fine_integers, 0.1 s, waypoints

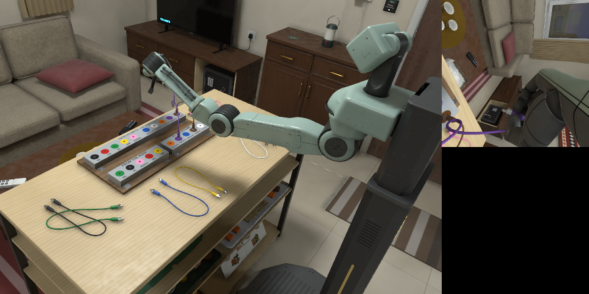R 908 -27 242, 1 -79 -61, 100 3 -2, 0, tips 24 41 129, 25 66 130, 8 54 76, -14 52 67. Base. Camera -179 964 931, 49 -65 -58, -76 -64 9
90835,-2730,24153,16362,17078,-8286,0,2358,4136,12876,2471,6630,13035,825,5364,7594,-1357,5228,6686,0,0,0

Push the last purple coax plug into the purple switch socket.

90628,-2679,22194,16308,17362,-8175,0,2404,4773,12619,2539,6103,12770,822,5363,7606,-1355,5232,6679,-29,0,-8
